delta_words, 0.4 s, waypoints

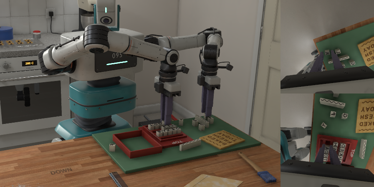R 115 621 1555, 0 100 0, 44 0 -90, 20. L 297 632 1691, 0 100 0, 25 0 -97, 33. Base. Camera 677, 1 31 95, 100 -2 0

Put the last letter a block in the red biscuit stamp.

R down 9 tipaway 0 open 3 L down 7 tipaway 0 close 15 B500500500
